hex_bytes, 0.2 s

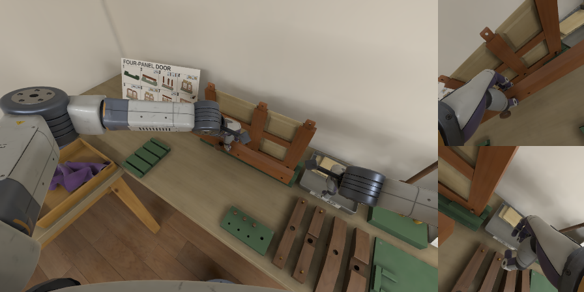R 348 555 286, 0 100 0, 56 0 83, 22, tips 16 19 107, 17 68 108, 6 44 75, -10 41 66, -21 39 60. L 39 501 420, 0 100 -1, -56 0 -83, 18, tips 16 -35 126, 22 -68 128, 3 -68 129, -10 -40 66, -22 -39 59. Base. Head 4 50. Camera 697, 0 77 64, 100 0 0

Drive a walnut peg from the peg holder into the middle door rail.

89076781C800800800D657FC7FC7F78008008008008008008008008008008008008066C2613800800800F63800800800800800800800800800800800800800800800800800800800800
